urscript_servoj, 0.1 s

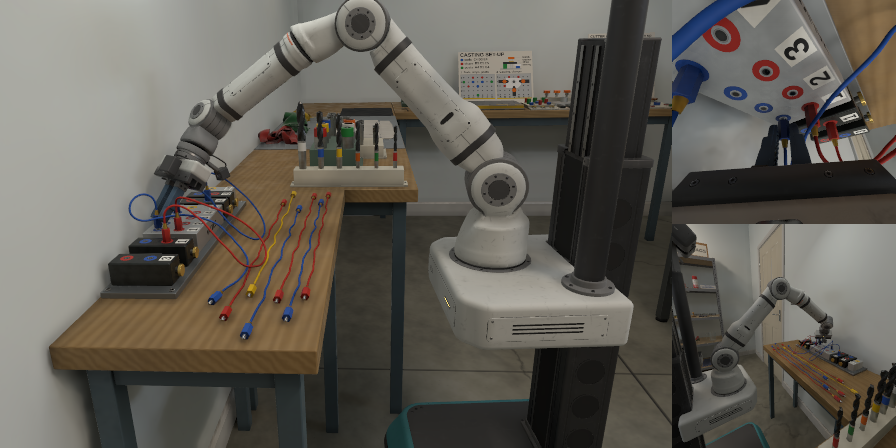R joints 11 36 89 52 46 -96, 729 0 83, 42 50 -76, -77 64 0, 13. Torso joints 362. Base. Camera 397 1028 411, -2 -94 -33, -100 3 -2
servoj([0.1891, 0.6255, 1.5615, 0.9116, 0.8001, -1.6745])
rq_move(225)
set_torso([0.362])
set_base([0.000, 0.000, 0.0000])

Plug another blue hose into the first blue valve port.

servoj([0.1747, 0.6617, 1.5527, 0.8649, 0.7710, -1.6432])
rq_move(255)
set_torso([0.361])
set_base([0.000, 0.000, -0.0003])
